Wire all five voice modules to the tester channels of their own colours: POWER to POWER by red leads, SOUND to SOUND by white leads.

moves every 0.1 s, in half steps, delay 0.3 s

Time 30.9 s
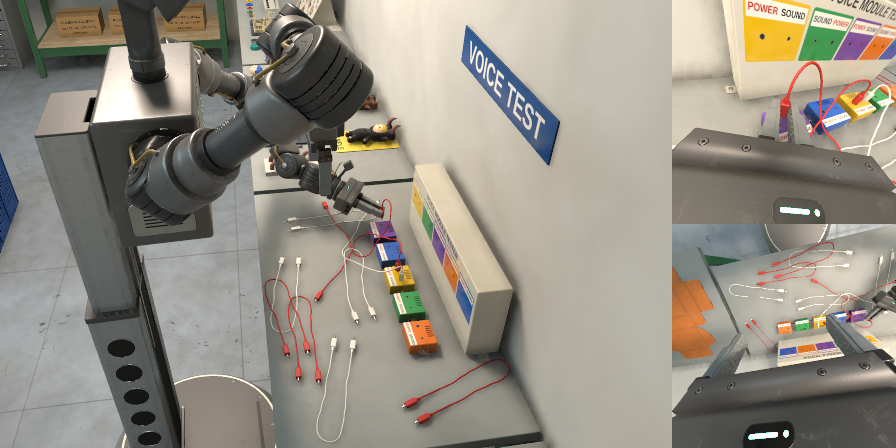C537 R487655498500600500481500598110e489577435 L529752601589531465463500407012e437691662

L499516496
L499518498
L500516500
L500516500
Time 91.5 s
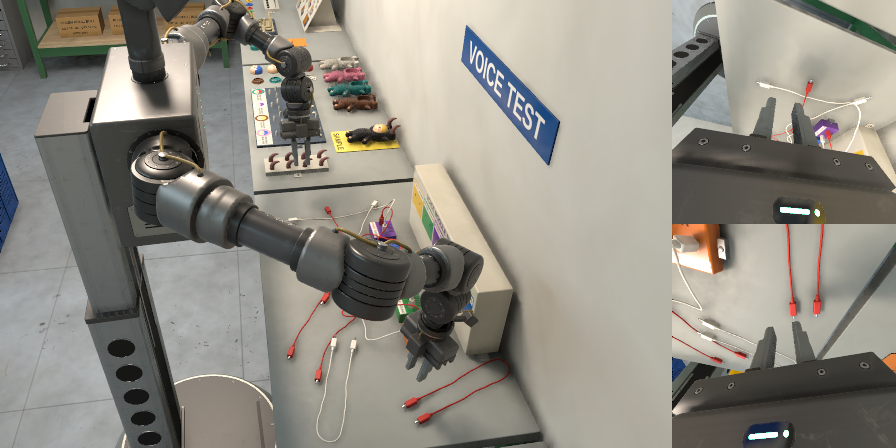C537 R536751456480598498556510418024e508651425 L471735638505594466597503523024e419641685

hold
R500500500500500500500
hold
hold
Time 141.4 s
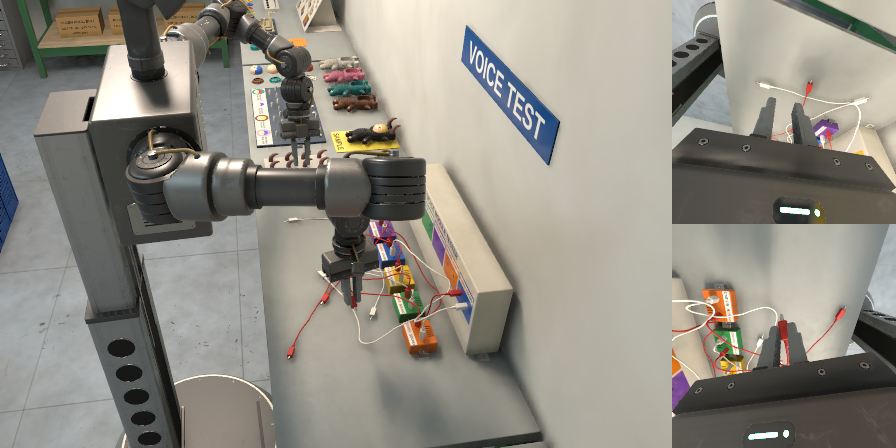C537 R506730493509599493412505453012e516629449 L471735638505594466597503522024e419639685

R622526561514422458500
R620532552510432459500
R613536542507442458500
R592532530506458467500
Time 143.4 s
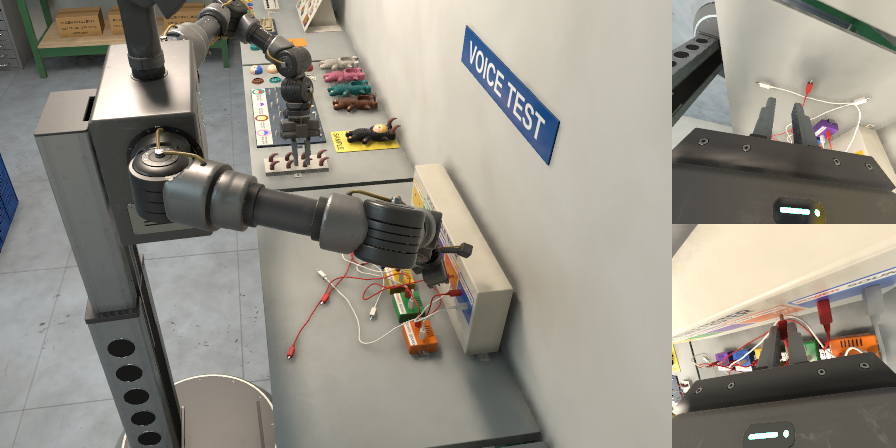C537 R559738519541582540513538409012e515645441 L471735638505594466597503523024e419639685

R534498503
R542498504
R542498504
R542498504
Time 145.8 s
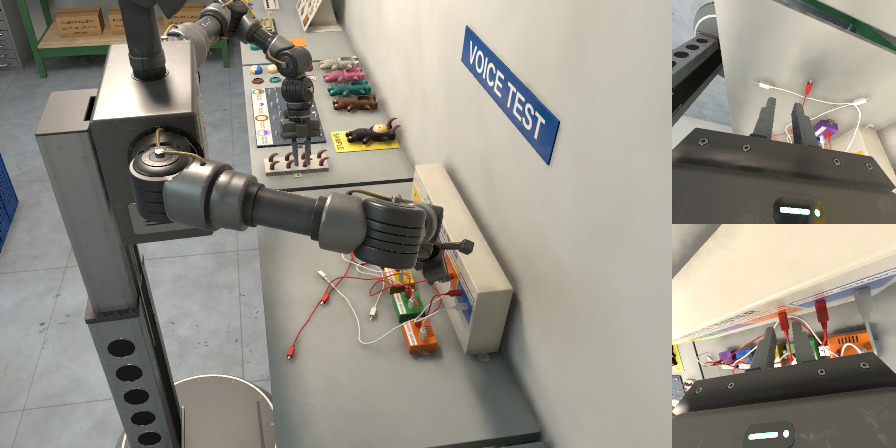C537 R557733516540583539510538408024e514643439 L472735639505594466597503522024e419639685

R365496458484574536500e513466560
R365510458481574533500e514476571
R364520457481572528500
R365530458477572523500
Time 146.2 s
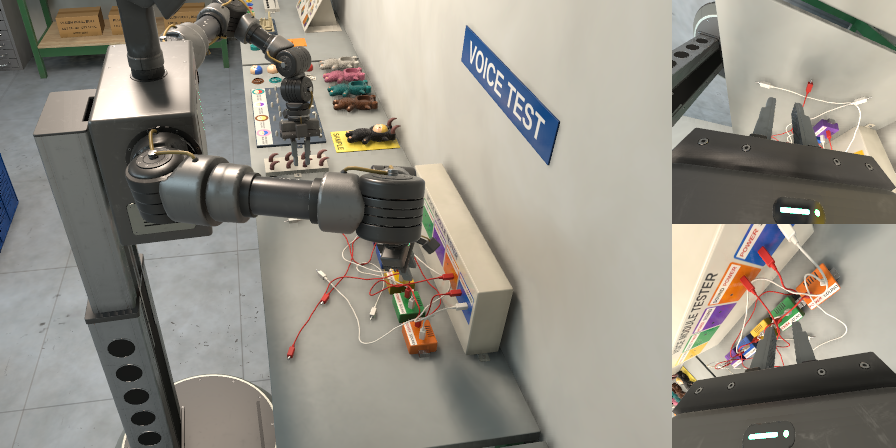C537 R533726508529594519462530413024e514631440 L471735638505594466597503523024e419639685

R366540460474572518500
R370552462473572514500e507526617
R374562464471570511500e499540626
R380574465469570508500e492572616
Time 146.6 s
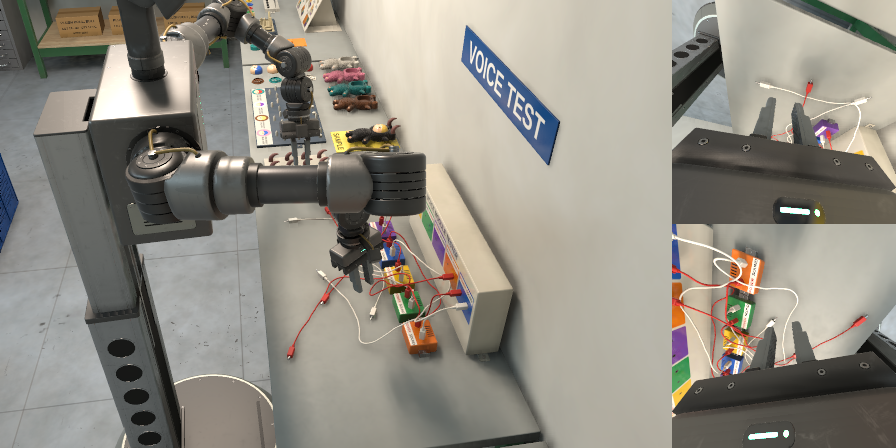C537 R507730500516599496421510439024e517629454 L471735638505594466597503523024e419639685

R388584467468568503500e485602596
R403590471467564499500
R424590475470556496500
R450578484475544496500
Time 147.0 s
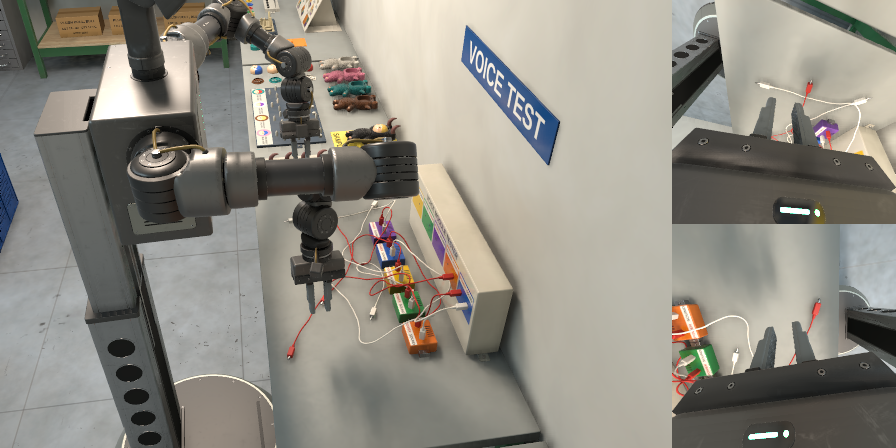C537 R483743493502596472402497482024e517638476 L471735639505594466597503523024e419639685

R473554492485526496500
R489528498493512497500
R497508500
hold
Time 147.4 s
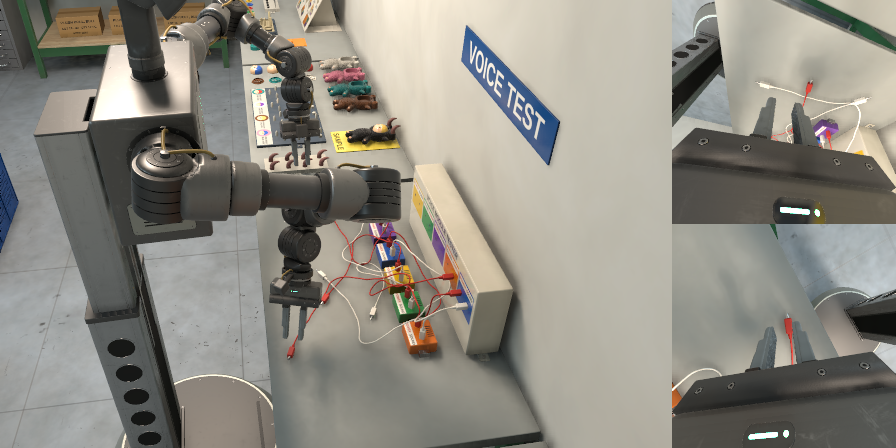C537 R471757489492590457401499515024e513659488 L471735638505594466597503523024e419639685

hold
R499516498
R499532496500502500500
R499538496
R500530497
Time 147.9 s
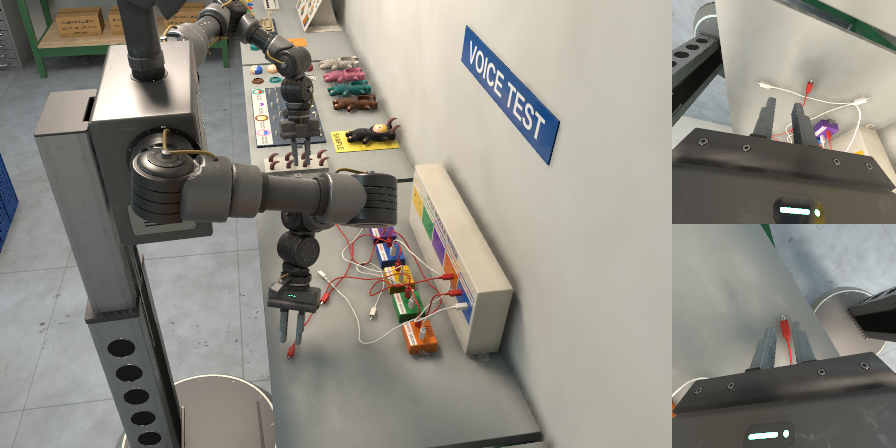C537 R469761489491589454402500520024e511663489 L471735638505594466597503523024e419639685

R500516500
R500506500
hold
R500500500500500500476
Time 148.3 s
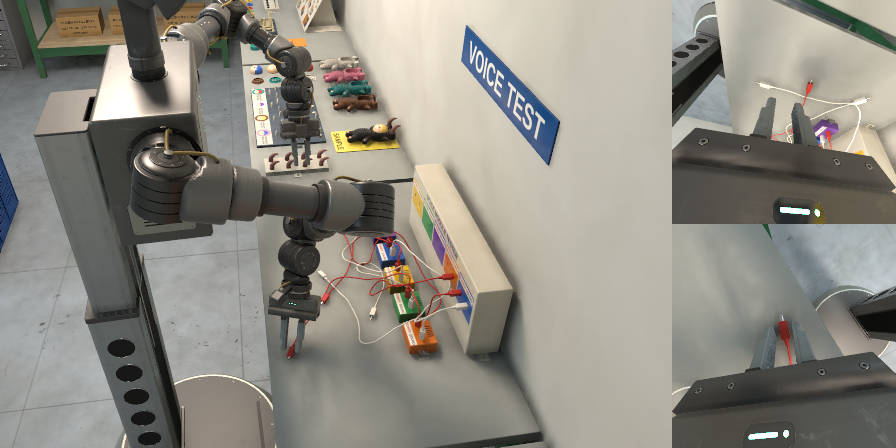C537 R469767488490588454402500521024e510668488 L471735638505594466597503523024e419639685

R500500500
hold
hold
hold
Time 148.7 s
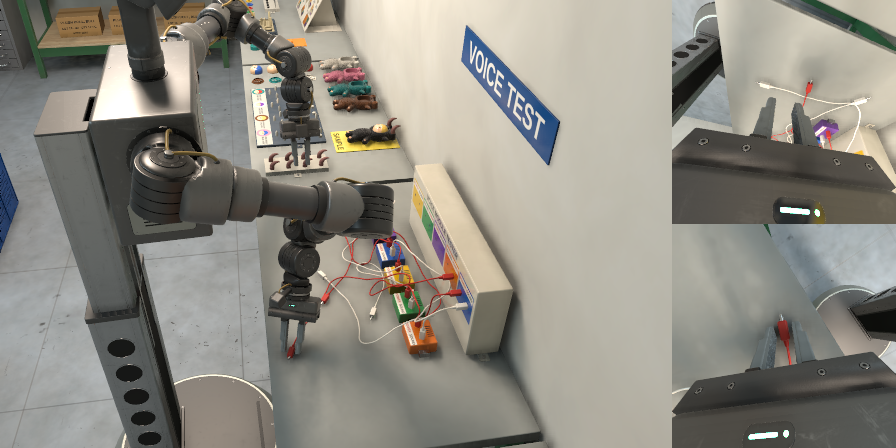C537 R469768488490588454402500521024e510669488 L471735638505594466597503523024e419639685

hold
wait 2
R505466507
R512430516501498502500e517436507
R525400536510484503500
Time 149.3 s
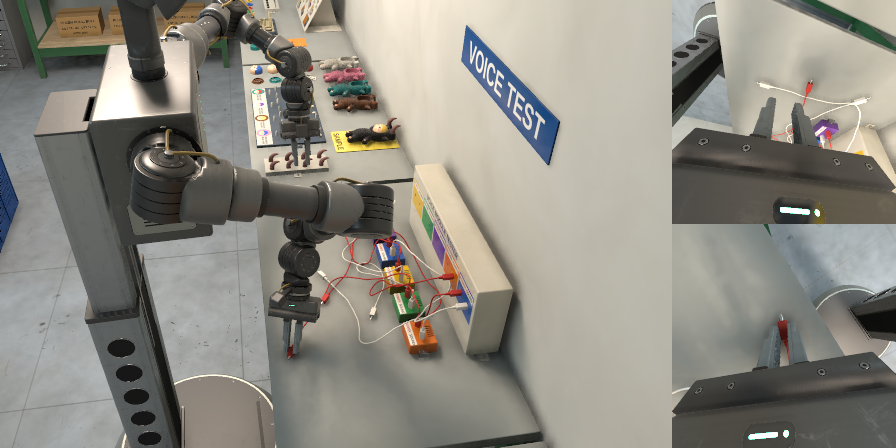C537 R469768488490588454402500521012e510669488 L471735638505594466597503523024e419639685

R535394553521470505500
R544400569528456505500
R551410579531448502500
R556424590532442500500
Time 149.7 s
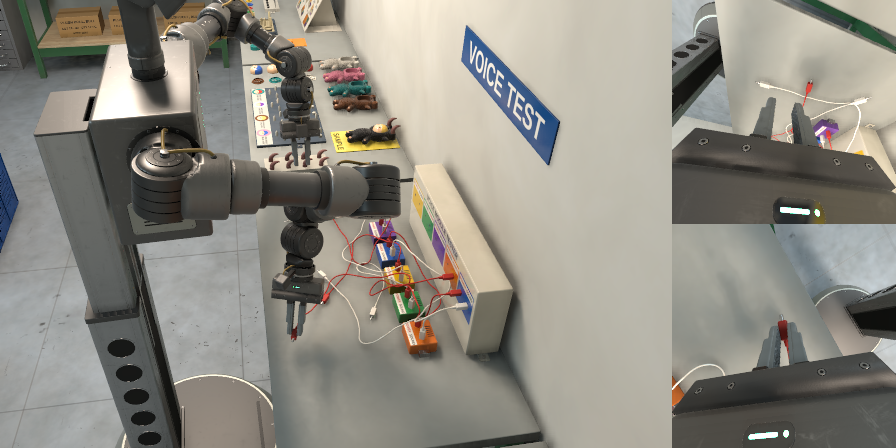C537 R472757492491590456402499518012e512658489 L471735638505594466597503522024e419639685

R563436595532440497500
R570448602533436494500e500434490
R574460602532436490500
R580470603530436484500
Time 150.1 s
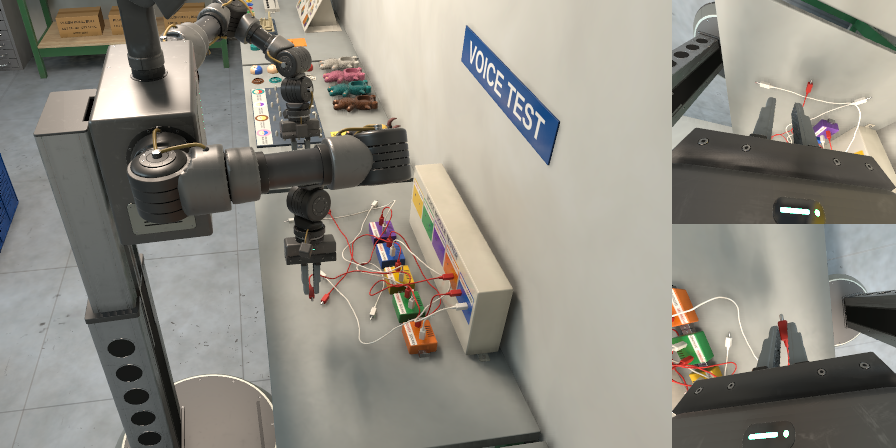C537 R481739507501597474401497484012e515639489 L471735638505594466597503522024e419639685

R583480600528436480500
R588490600525436477500
R594500598523438474500
R596508591521442471500e505524487
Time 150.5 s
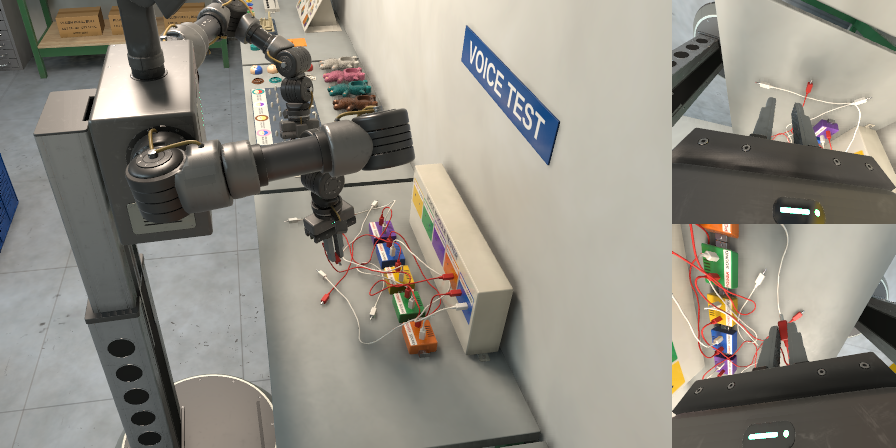C537 R497729529515599501421513440012e515628487 L471735638505594466597503523024e419639685

R600514589519444467500e505530489
R602520582516446467500e505538489
R606526577515448465500e502542489
R604530564513452464500
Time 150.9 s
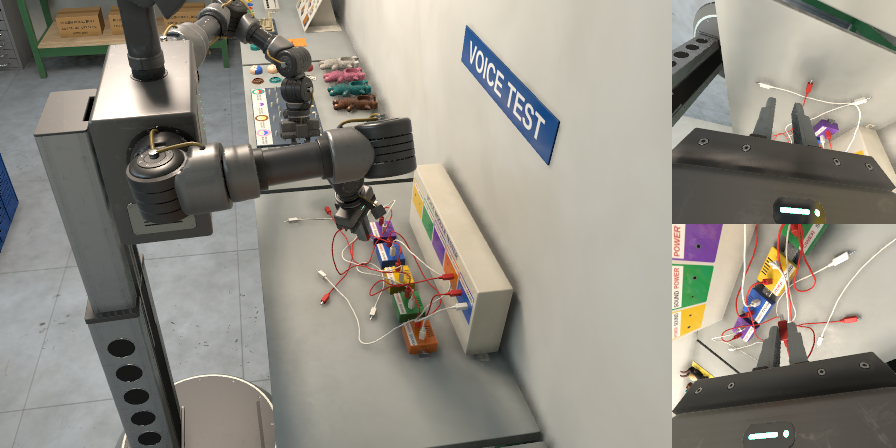C537 R516729548527593524456534417012e516631484 L471735638505594466597503523024e419639685

R600532554512458465500
R584532539509468471500
R565526525507480478500e498550494
R535516512504490488500e499540491
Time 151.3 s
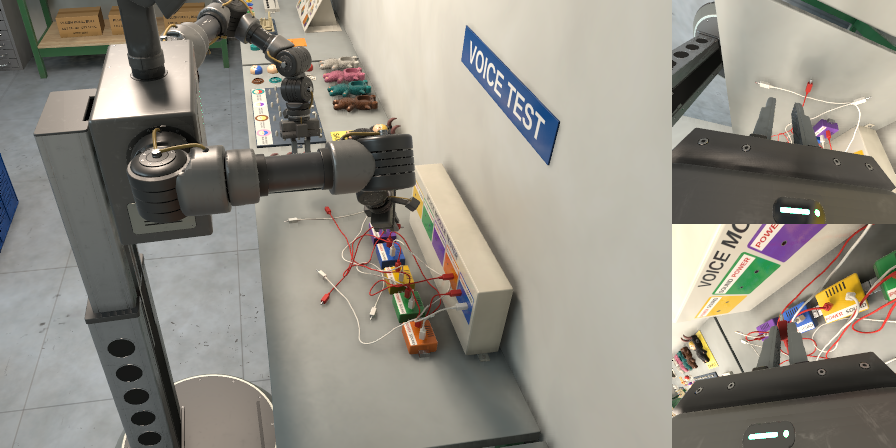C537 R534733562535584541491546412012e516638483 L471735638505594466597503523024e419639685

hold
R502502499
hold
hold
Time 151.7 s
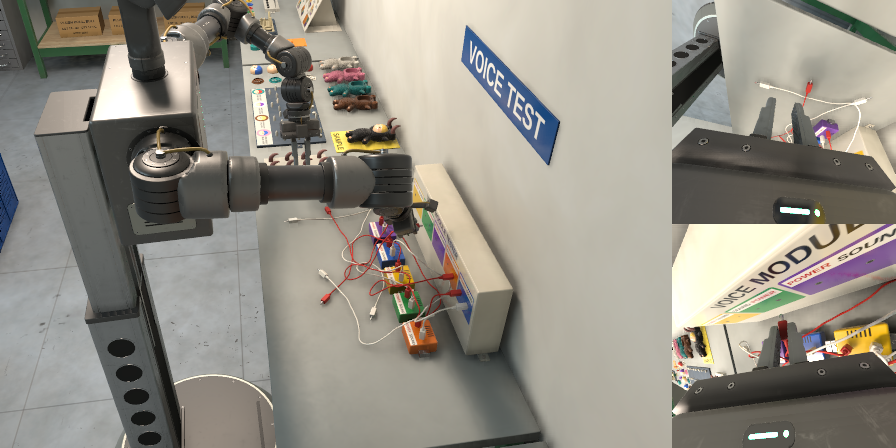C537 R547738568540576550513550414012e516647482 L471735638505594466597503523024e419639685

hold
R509500499
R517500500
R520500501
R517500503
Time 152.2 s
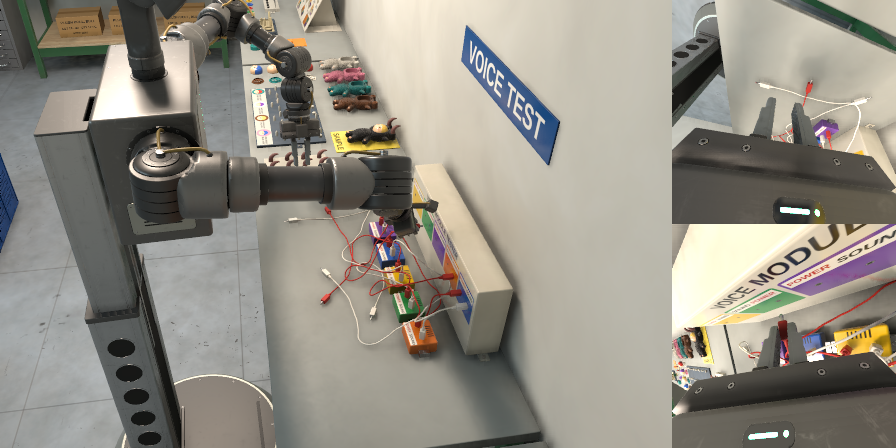C537 R547738568540576550513550414012e516648481 L471735638505594466597503523024e419639685

R514500502
R514500502
R518500502
R522498504
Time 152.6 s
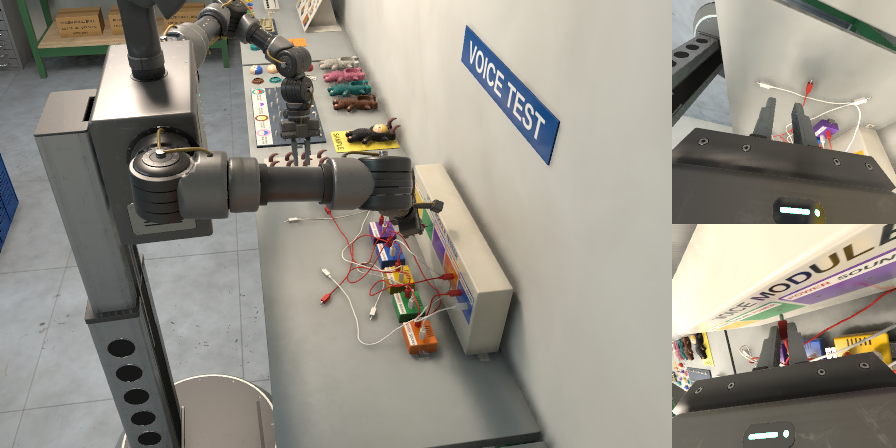C537 R551738568540576550513550414012e516648482 L471735638505594466597503523024e419639685

R530498504
R536498502
R542498504
R545498505
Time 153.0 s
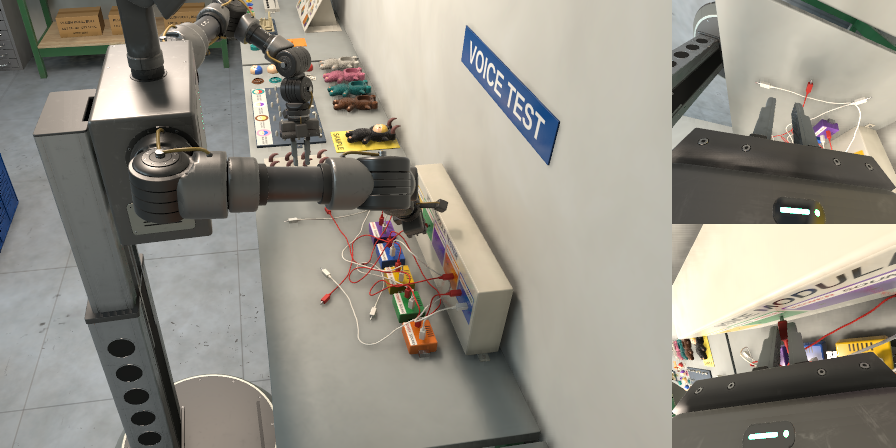C537 R553738569539577551513550414012e516649483 L471735638505594466597503523024e419639685

R542498504
R538498502
R517498500
R498498497
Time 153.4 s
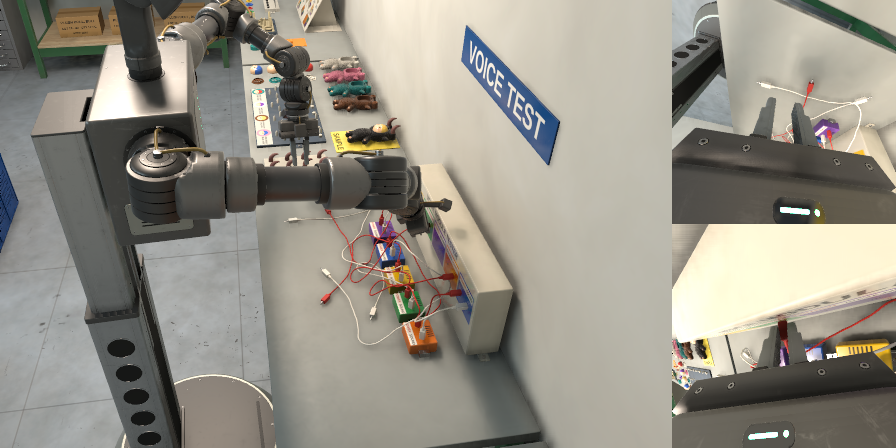C537 R554738569537578551513550414012e515649484 L470735638505594466597503522024e419639685

R492498496
hold
hold
hold
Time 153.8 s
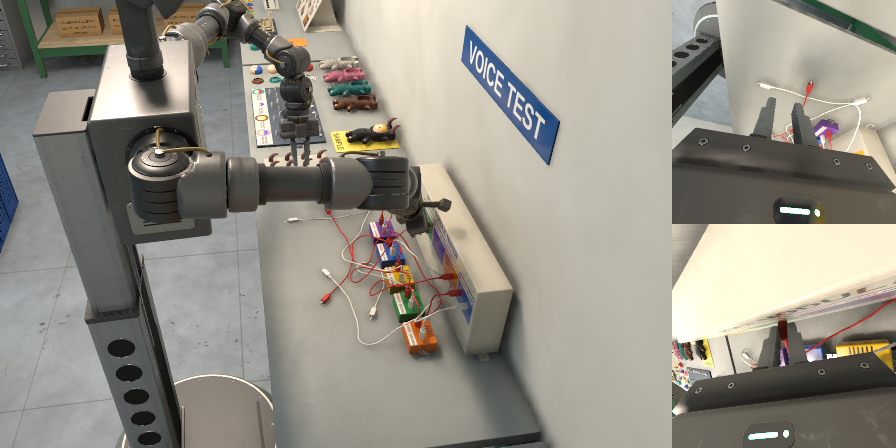C537 R554738569539577550513550414012e516649483 L471735639505594466597503523024e419639685

hold
R492498496500500500512
hold
hold
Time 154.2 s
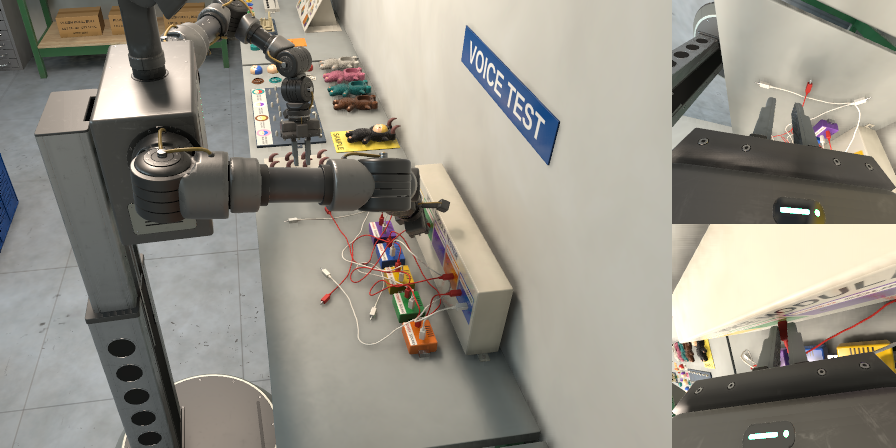C537 R554739569540576551513550414012e516650483 L471735639505594466597503523024e419639685

hold
R493486490500500503500e504480495
R477462475
R446452462504510519500
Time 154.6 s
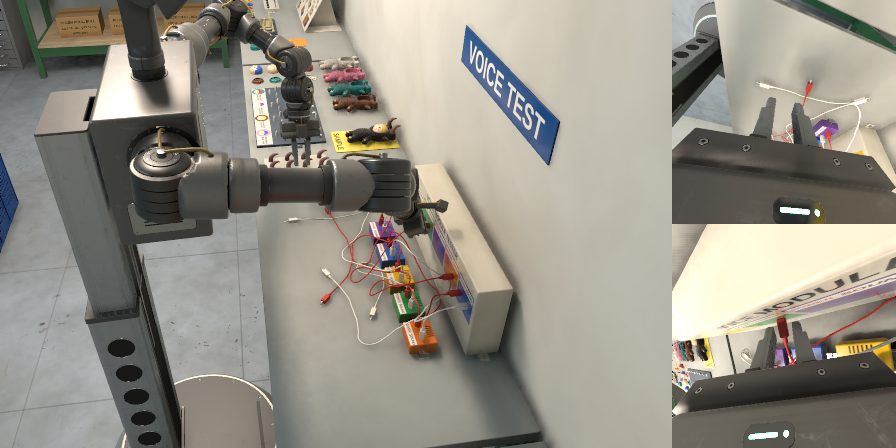C537 R553738569540576551513550414024e516649482 L471735638505594466597503522024e419639685

R407466463508522546500
R379494468510532566500e505496455
R372518478508536570500e501520467
R371536484505536570500e499534478
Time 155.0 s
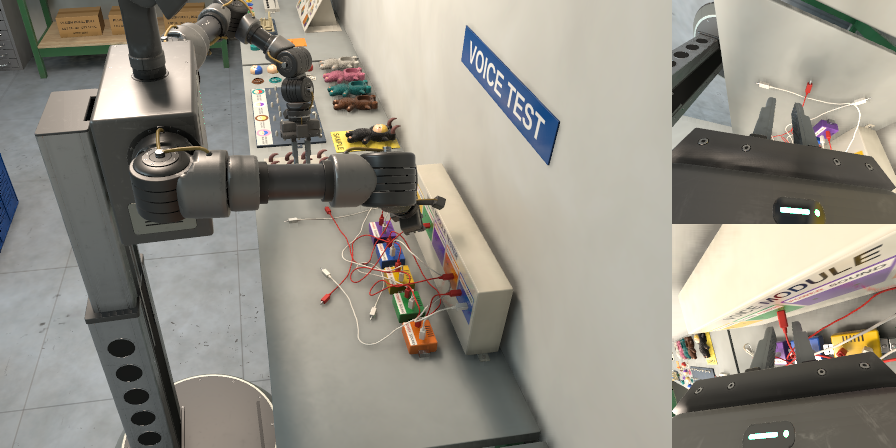C537 R550734565539577550512550414024e517643477 L472735639505594466597503522024e419639685

R373548487503536567500
R378556486499534564500
R379564488495534562500
R389572488492532562500
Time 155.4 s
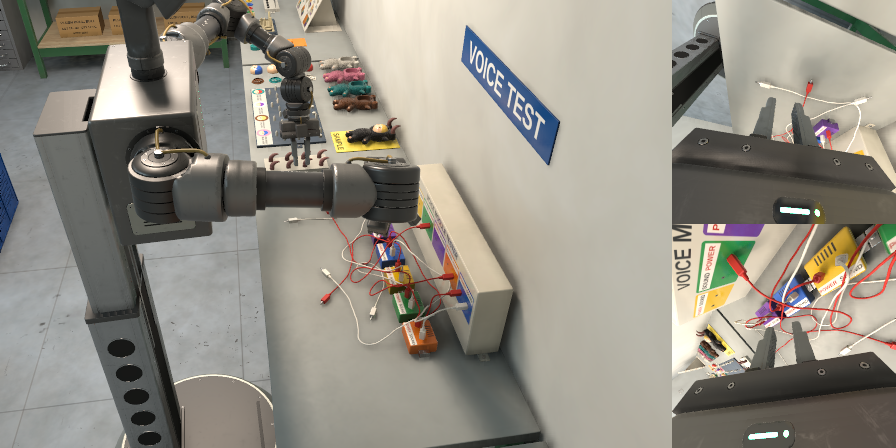C537 R524734559513586550466551421024e518645470 L471735638505594466597503523024e419639685

R400580490490532559500
R424578493490528551500e477572506
R449568494492520540500
R470548496494512526500
